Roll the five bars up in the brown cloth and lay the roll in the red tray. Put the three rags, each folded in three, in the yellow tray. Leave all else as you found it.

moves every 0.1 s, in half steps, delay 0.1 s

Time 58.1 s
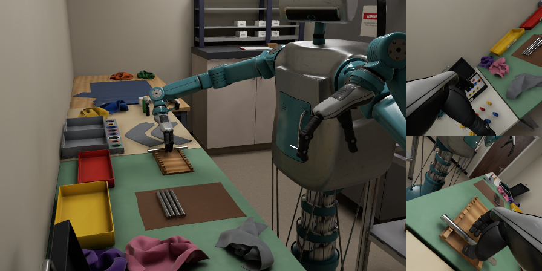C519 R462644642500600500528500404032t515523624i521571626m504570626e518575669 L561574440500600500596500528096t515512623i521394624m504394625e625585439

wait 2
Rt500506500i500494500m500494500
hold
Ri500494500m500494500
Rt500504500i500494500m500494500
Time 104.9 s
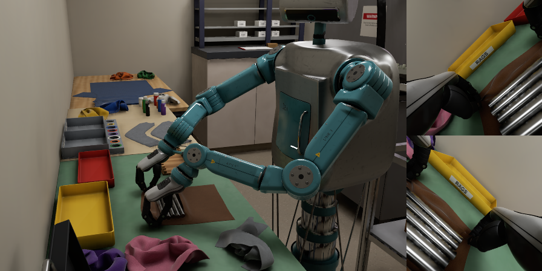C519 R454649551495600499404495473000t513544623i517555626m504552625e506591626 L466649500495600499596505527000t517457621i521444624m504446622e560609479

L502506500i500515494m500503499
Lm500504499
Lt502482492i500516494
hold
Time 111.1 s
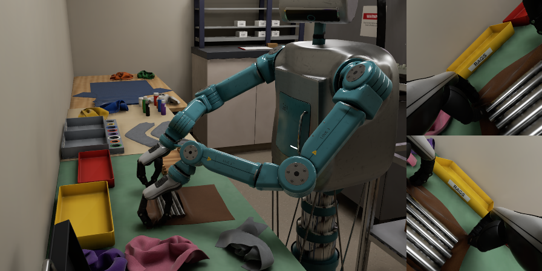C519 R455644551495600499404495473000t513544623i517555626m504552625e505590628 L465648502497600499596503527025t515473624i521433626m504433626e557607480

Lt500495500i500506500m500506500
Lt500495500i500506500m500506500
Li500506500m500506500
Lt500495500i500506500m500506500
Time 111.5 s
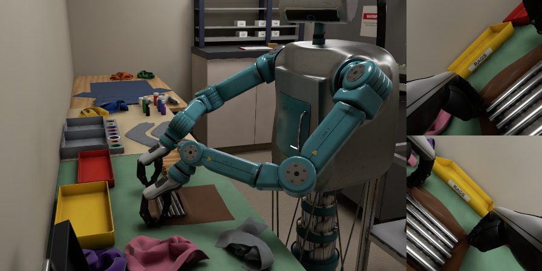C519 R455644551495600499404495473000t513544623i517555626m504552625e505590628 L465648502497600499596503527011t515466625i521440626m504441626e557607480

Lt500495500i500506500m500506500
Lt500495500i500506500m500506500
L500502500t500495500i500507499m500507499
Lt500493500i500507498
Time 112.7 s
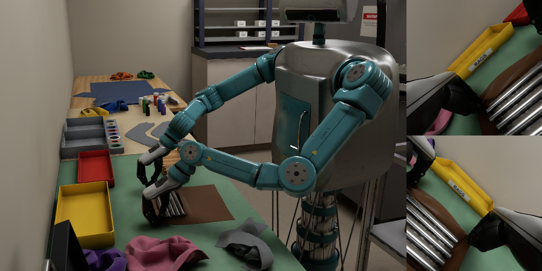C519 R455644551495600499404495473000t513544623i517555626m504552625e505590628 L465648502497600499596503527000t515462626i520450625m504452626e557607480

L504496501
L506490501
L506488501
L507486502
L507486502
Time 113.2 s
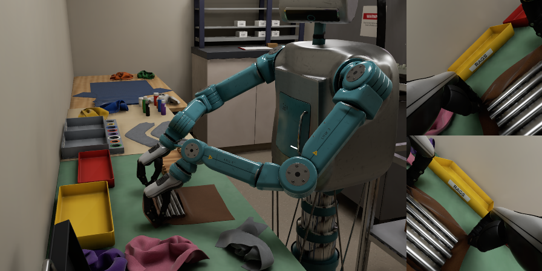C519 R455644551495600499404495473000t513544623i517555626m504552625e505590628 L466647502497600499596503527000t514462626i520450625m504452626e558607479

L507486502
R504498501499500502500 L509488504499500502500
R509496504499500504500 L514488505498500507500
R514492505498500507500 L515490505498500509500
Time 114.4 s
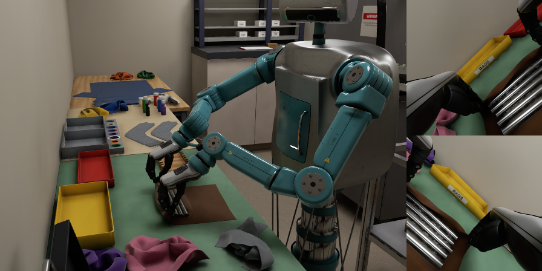C519 R461640553483598495405483474000t513544623i517555626m504552625e508591634 L474640505483598496595517526000t514462626i520451625m504452626e567612475

hold
hold
R502500501 L502500500
R505500503 L504500501
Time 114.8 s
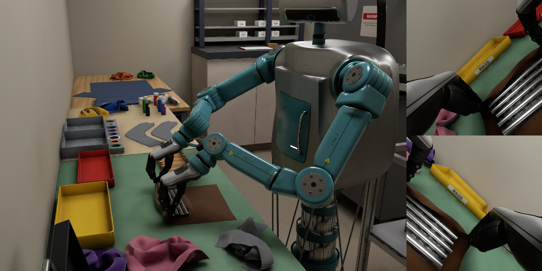C519 R461640553483599496405483474000t513544623i517555626m504552625e508591634 L474640505483598496595517526000t514462626i520451625m504452626e567612475

R509500504 L511502502
R515500505 L515502503
R520502507 L520500506e510502491
R520502507 L522500505
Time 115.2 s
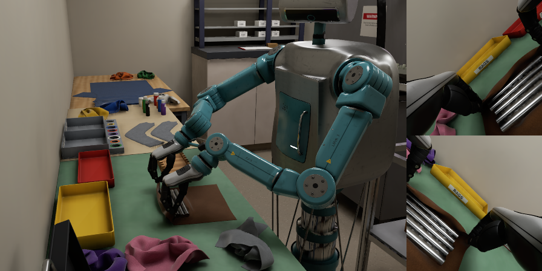C519 R463640554483599496405483474000t513544623i517555626m504552625e508592635 L476641505483598496595517526000t514462626i520451625m504452626e569613475

R520504507 L524502505
R522504507 L522504505
R522502507 L522504505
R520504507 L522504505
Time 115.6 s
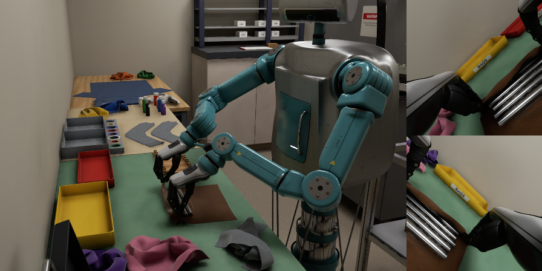C519 R468641555483598495405483474000t513544623i517555626m504552625e509593637 L481641506483598496595517526000t514462626i520451625m504452626e572614474

R522506505 L522506505
R522506505 L520506506
R520506506 L520506506
R520508507 L522506505
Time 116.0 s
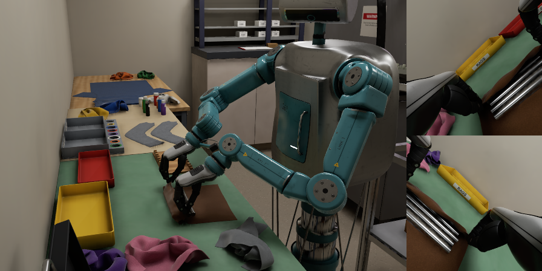C519 R472642557483598495405483474000t513544623i517555626m504552625e511594639 L486642507483598496595517526000t514462626i520451625m504452626e575615473

R522508507e504500507 L522506505
R520506506 L520508506
R511502504 L512504505
hold
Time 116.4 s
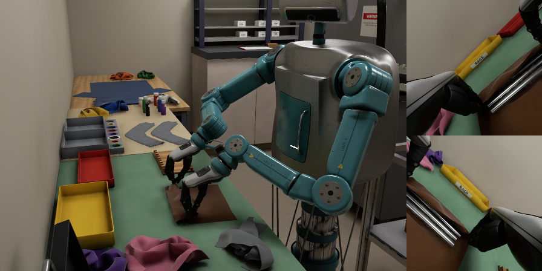C519 R477643558483598495405483474000t513544623i517555626m504552625e512595640 L490644508483598496595517526000t514462626i520451625m504452626e579616473

hold
hold
hold
hold
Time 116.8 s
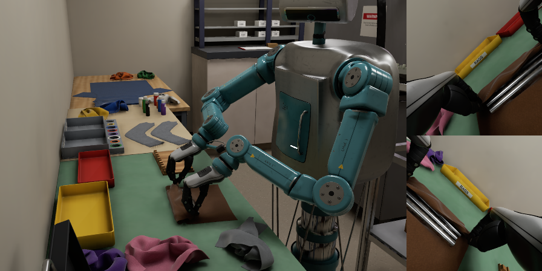C519 R477644558483599496405483474000t513544623i517555626m504552625e512595641 L491644509483598496595517526000t514462626i520451625m504452626e579617473

hold
hold
R506502501 L507504502
R513506503 L513506503
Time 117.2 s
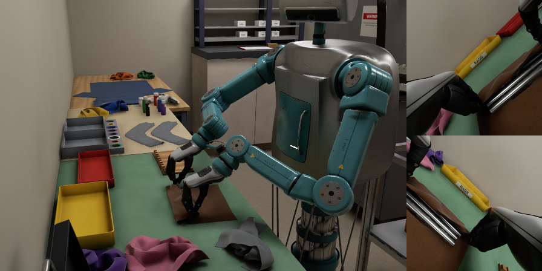C519 R477644558483599496405483474000t513544623i517555626m504552625e512595641 L490644509483598496595517526000t514462626i520451625m504452626e579617473

R513506503t504516493i503485494m500495497 L513504501t502486495i500506497m501502498
R507502502t503504499i503493498m500500499 L506500501t501491497i501501499m500499499
R504500501t502492501i503503499m500506500 L504500501t501501499i501490502m500491500
R504500501t501494501i501501499m500504500 Lt501497499i500495501m500496500
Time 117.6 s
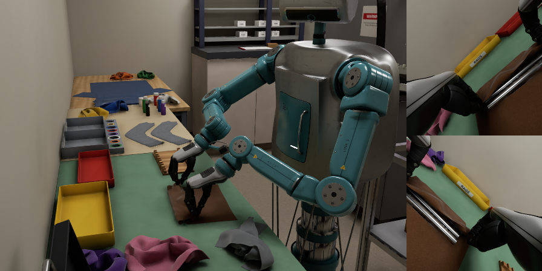C519 R479644559483598496405483474000t515543623i520555626m504553625e513596641 L493644509483598496595517526000t514462625i521451625m504451625e580617473

R504500501t501488501i501507499m500509500 L502502501t501502499i500489499m500491500
R502500501t500495500i500503500m500503500 L502500501t501499499i500493498m500499500
R502500501t500493500i500507500m500506500 L504500501t500505499i501487498m500494500
Rt500498500i500503500m500502500 Lt500502500i500497500m500499500
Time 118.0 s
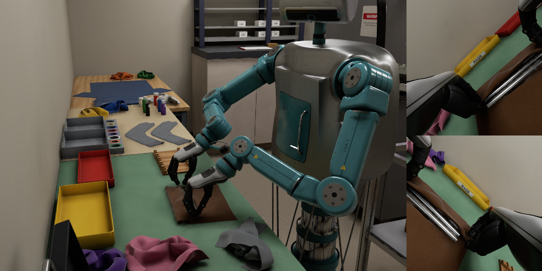C519 R480645559483598496405483474012t515533624i521560625m504560625e513596641 L493645509483598496595517526004t515462624i521444625m504443625e581617473

R502496501t500496500i500505500m500505500 L502496500t500508500i500495501m500493500
R504492501t500497500 L502492501t500507501i500497501m500493500
R504486499 L504486501t500506500m500494500
R502482500 L504482501
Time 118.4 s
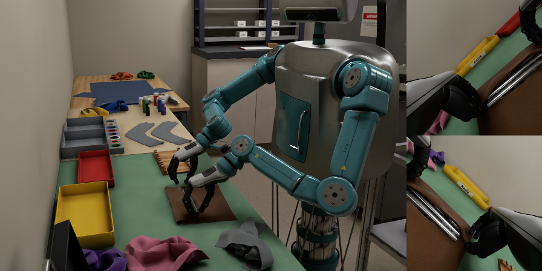C519 R481644559483598496405483474020t515530624i521565625m504565625e513596642 L494644509483598496595517526017t515469624i521436625m504437625e581617473

R502478501 L502480501
R502478501 L502478501
R502480501 L502478501
R502482501 L502480500e490494494
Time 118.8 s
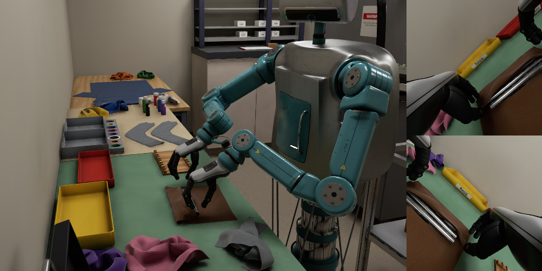C519 R481639559483598495405483474022t515528624i521565625m504566625e512595642 L495640510483598496595517526022t515471624i521435626m504435625e580617473

R502488500 L502488500
hold
hold
hold
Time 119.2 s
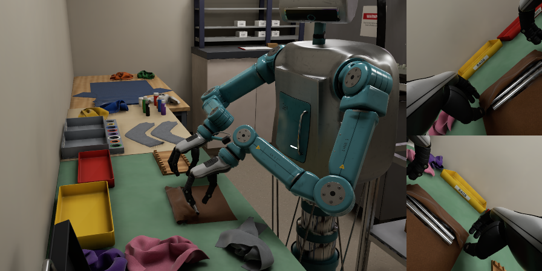C519 R482637559483598496405483474022t515528624i521565625m504566625e512594642 L495637510483598496595517526022t515471624i521435626m504435625e579616472

R487502497503500485500t500498500i500502500m500502500 L485502495505500486500t500502500i500498500m500498500
R473504492505500470500t500497500i500503500m500503500 L469504491510500473500t500503500m500497500
R464504488506500464500t500496500i500503500m500503500e474472477 L460504489514500466500t500504500i500497500m500496500
R466504486506498464500i500503500m500502500 L462504488514500466500m500498500
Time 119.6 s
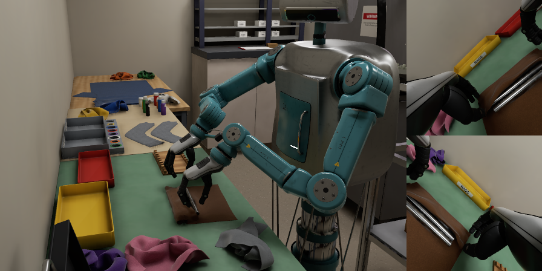C519 R479638558497600498404497474026t515527624i521568625m504568625e510592640 L491638509496600500596504527026t515473624i521433626m504432625e574615473

R466502488504498464500t500496500i500503500m500503500 L464502488514500466500t500504500i500496500m500497500
R469504489504498464500m500503500 L464504488512502466500i500497500
R467506489506498466500t500496500i500504500m500504500 L462506488512502466500t500504500i500496500m500496500
R469506489506498466500 L465506490513502468500e441454512
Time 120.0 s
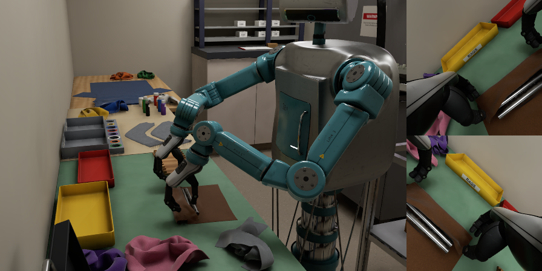C519 R473639556524597502407524473033t515523624i521571625m504571625e505588634 L485639506522597510594476525033t515477624i521429626m504429625e561609476

R475510490504500472500t500497500m500503500 L471510492510502475500t500503500i500497500m500497500e455460509
R484518494502500481500 L480518494508500484500e472474511
R493526498 L493526498504500491500
R500528500500500498500 L500528500
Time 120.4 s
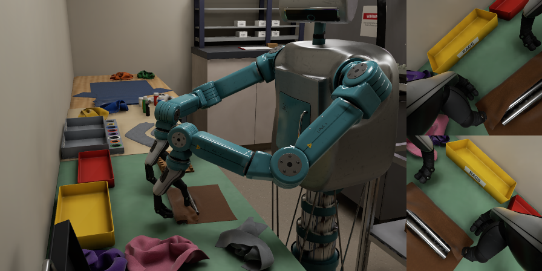C519 R468641554542591505413542473039t515520624i521574625m504574625e503585624 L480641505539590517588458522039t515480624i521426626m504426625e551601479

R507526502 L506526501
R511516504 L511516502
R514508505 L515508503
R517502504 L517504504
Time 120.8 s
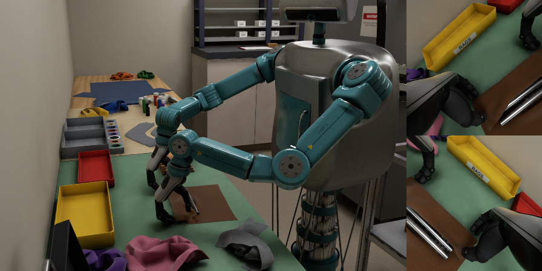C519 R470646555542591505413542473040t515519624i521574625m504575625e504588624 L481646506539590517588458521040t515480624i521426626m504426625e552602480

R517500504 L515500505
R515498505 L515496505
R511492504 L511492504
R507488502 L507488502
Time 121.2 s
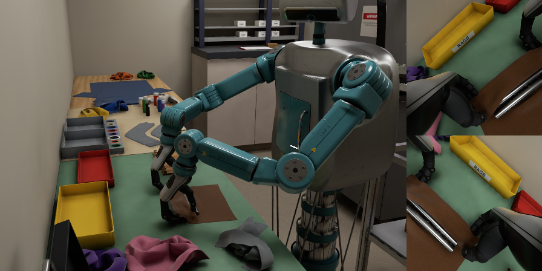C519 R474646556542591505413542473040t515519624i521574625m504575625e505589627 L485646507539591517588458522040t515480624i521425626m504426625e555604479

R505486503 L507486502
R505486503 L506486501
R504490501
L500496500
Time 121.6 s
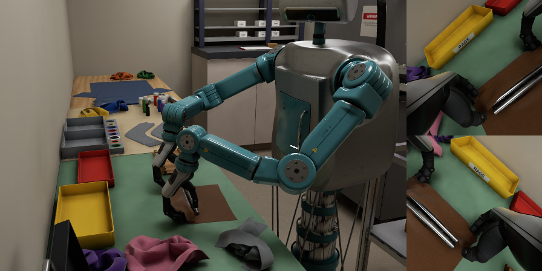C519 R475643556542591505413542473040t515519624i521574625m504575625e505588628 L486643507539591517588458521040t515480624i521425626m504426625e555604478

hold
hold
hold
L500502500500500502500t500498500i500503500m500502500
R500502500 L498504500t501496500m500501500
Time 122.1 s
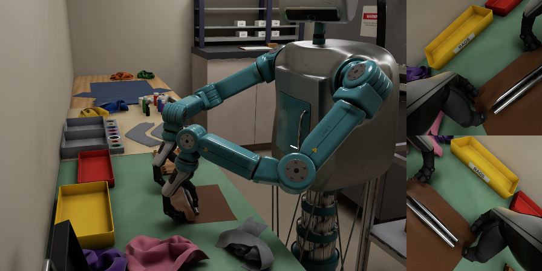C519 R475643556542591505413542473040t515519624i521574625m504575625e505588628 L486643507539590517588458521040t515480624i521425626m504426625e555604478

R502504501 L498504499499500504500t500498500m500502500
L496502499499500504500t500499500i500502500
R502502501 L498502499499498504500t500495499i500505499m500503499
R502502501 L498504500499500504500t500496500i500505500m500504500
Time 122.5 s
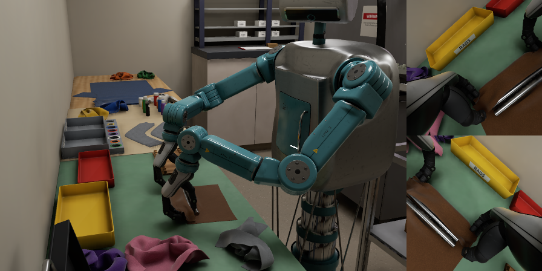C519 R475643556542591505413542473040t515519624i521574625m504575625e505588628 L485643507536592517589461522034t515478624i521429626m504428625e556605478

R503502503 L498504500499500504500i500505500m500504500
R501502504 L498504499t500498501i500504501m500504501
R500504502 L496502499499500502500t500498500i500504500m500505500
R502504501 L496502499499500504500t500497500i500505500m500505500
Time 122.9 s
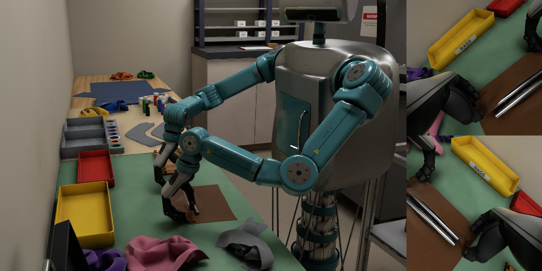C519 R476644557542591505413542473040t515519624i521574625m504575625e505588629 L485644507534593516590463522025t515474624i521435626m504433625e557605478

L498502499499500504500t500496500m500505500
R502502501 L498504499499500504500i500505500m500505500
R503500503 L496504499t500496500m500505500
R505500503 L496502499t500496500i500504500m500505500
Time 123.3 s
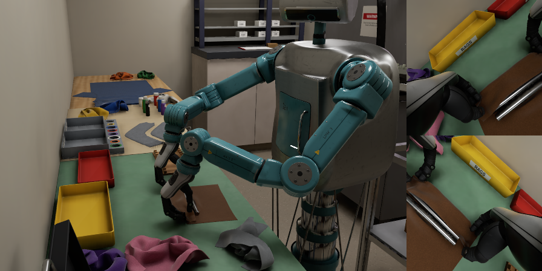C519 R476644557542591505413542473040t515519624i521574625m504575625e505589629 L484645506531594516591466522015t515470624i521440626m504439625e558606478

R504498501 L496500499t500496500
R506498501 L495502497t500496500i500505500m500505500
R506496501 L495502497t500496500i500506500m500505500
R504498501 L496500499t500496500i500507499m500505500
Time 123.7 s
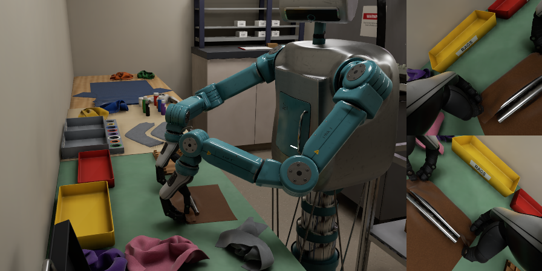C519 R477644558542591505413542473040t515519624i521574625m504575625e506589630 L483645506531594516591466523005t516465624i521444626m504444626e557606478

R502496501 Lt500496500i500507499m500506500
R502496501 Lt499496500i500506499m500506500
R502496500 Lt500495500m500505500
R502496500 Lt500493499
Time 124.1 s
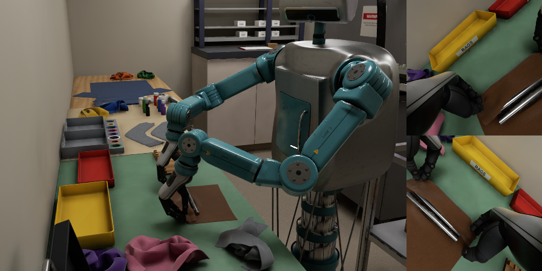C519 R478643558542591505413542473040t515519624i521574625m504575625e506589631 L482645506531594516591466522000t515463625i522449626m504451626e557605478

R502494500 L500502500t500493498i499504498m500503498
R502494501 Lt501488496i499508497m501504498
Lt502483494i498511496m501506497
Lt502482494i498511496
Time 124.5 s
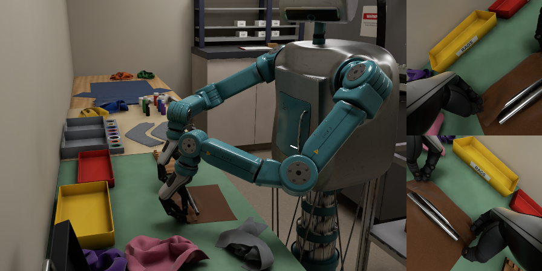C519 R478642558542591505413542473040t515519624i521574625m504575625e505588631 L482645506531594516591466523000t515463625i522451625m504453625e557605478

hold
hold
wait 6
L504492501497498505500
L509484502496498511500
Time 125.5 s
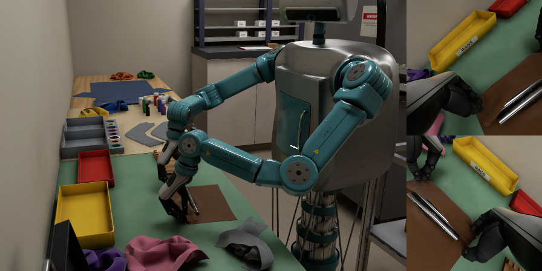C519 R478642558542591505413542473040t515519624i521574625m504575625e505588631 L482645506531594515591467523000t514463625i521451625m504454625e557605478

L511482502497500513500
L511482502497500513500
L511482504497500513500
L514484505497498513500
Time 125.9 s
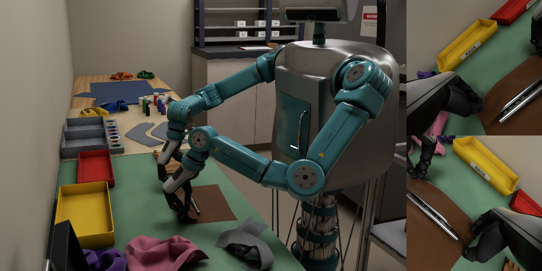C519 R478642558542591505413542473040t515519624i521574625m504575625e505588631 L484641506521597513594476524000t514463625i521451625m504454625e561607476

L515488505496498511500
L517490504498500509500
L518490506498500507500
L518490506498500509500
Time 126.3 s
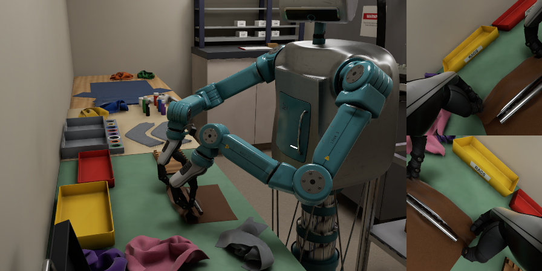C519 R478642558542591505413542473040t515519624i521574625m504575625e505588631 L487639507513599511596485525000t514463625i521451625m504454625e565610474

L518490506498500509500
L517492504498500507500
L511494502499500504500
hold
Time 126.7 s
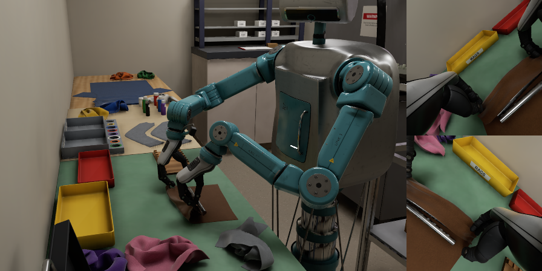C519 R478642558542591505413542473040t515519624i521574625m504575625e505588631 L491637508507599509596491526000t514463625i521451625m504454625e569611473

hold
hold
hold
hold
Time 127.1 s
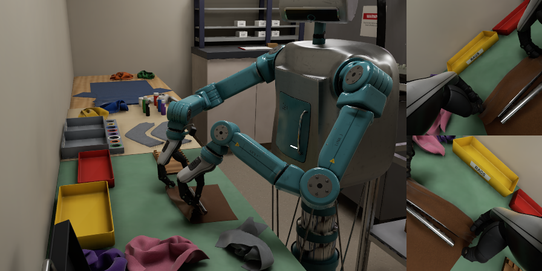C519 R478642558542591505413542473040t515519624i521574625m504575625e505588631 L491637508507599510596491526000t514463625i521451625m504454625e569612472

hold
hold
hold
hold
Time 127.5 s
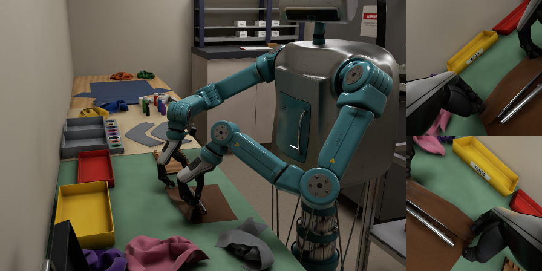C519 R478642558542591505413542473040t515519624i521574625m504575625e505588631 L491637508507599510596491526000t514463625i521451625m504454625e569612472

hold
hold
hold
hold
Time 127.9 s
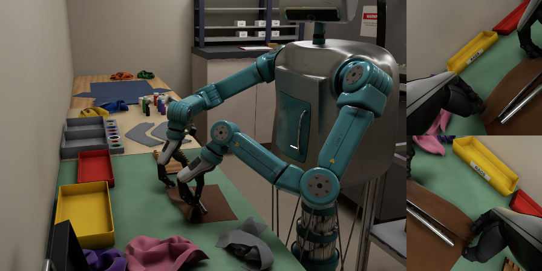C519 R478642558542591505413542473040t515519624i521574625m504575625e505588631 L491637508507599510596491526000t514463625i521451625m504454625e569612472

hold
hold
hold
hold
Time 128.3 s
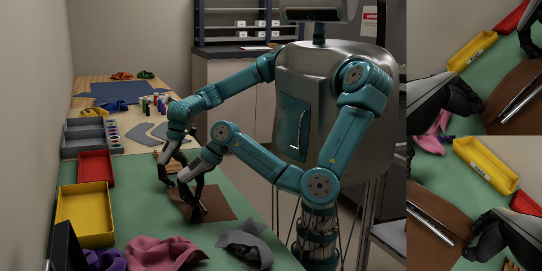C519 R478642558542591505413542473040t515519624i521574625m504575625e505588631 L491637508507599510596491526000t514463625i521451625m504454625e569612472

hold
hold
hold
hold
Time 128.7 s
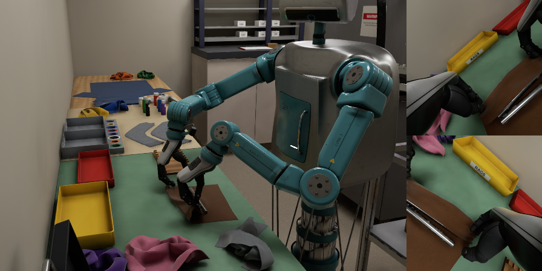C519 R478642558542591505413542473040t515519624i521574625m504575625e505588631 L491637508507599510596491526000t514463625i521451625m504454625e569612472

hold
hold
hold
hold
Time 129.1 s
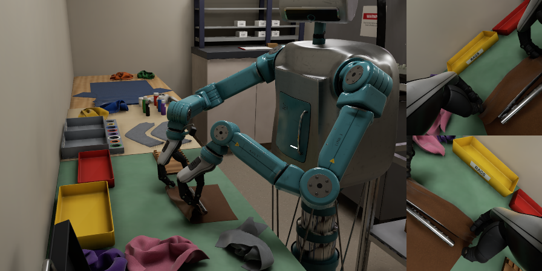C519 R478642558542591505413542473040t515519624i521574625m504575625e505588631 L491637508507599510596491526000t514463625i521451625m504454625e569612472

hold
hold
hold
hold
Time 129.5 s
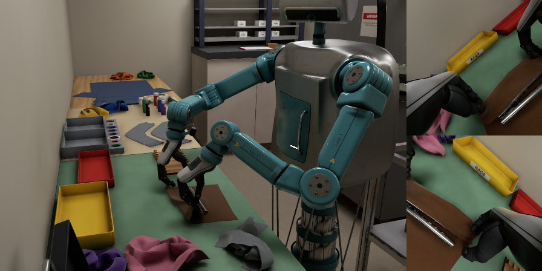C519 R478642558542591505413542473040t515519624i521574625m504575625e505588631 L491637508507599510596491526000t514463625i521451625m504454625e569612472

hold
hold
hold
hold
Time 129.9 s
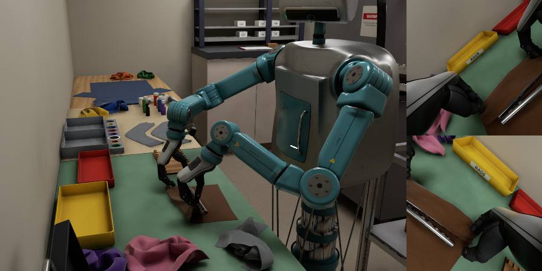C519 R478642558542591505413542473040t515519624i521574625m504575625e505588631 L491637508507599510596491526000t514463625i521451625m504454625e569612472

hold
hold
hold
hold
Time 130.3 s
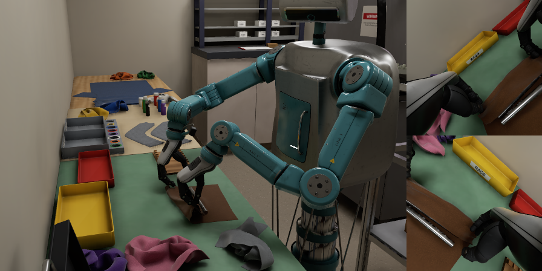C519 R478642558542591505413542473040t515519624i521574625m504575625e505588631 L491637508507599510596491526000t514463625i521451625m504454625e569612472

hold
hold
hold
hold
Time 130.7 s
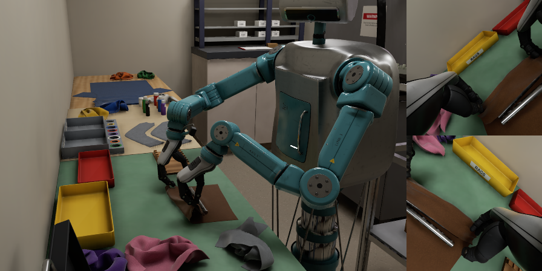C519 R478642558542591505413542473040t515519624i521574625m504575625e505588631 L491637508507599510596491526000t514463625i521451625m504454625e569612472

hold
hold
hold
hold
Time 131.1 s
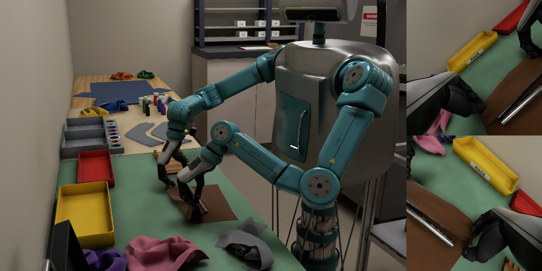C519 R478642558542591505413542473040t515519624i521574625m504575625e505588631 L491637508507599510596491526000t514463625i521451625m504454625e569612472

hold
hold
hold
hold
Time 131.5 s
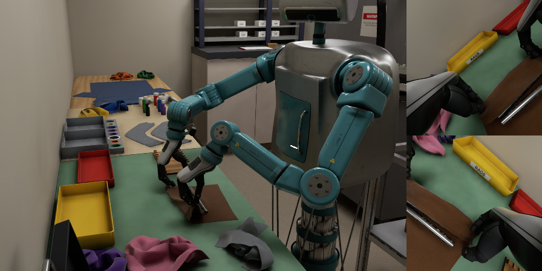C519 R478642558542591505413542473040t515519624i521574625m504575625e505588631 L491637508507599510596491526000t514463625i521451625m504454625e569612472

hold
hold
hold
hold
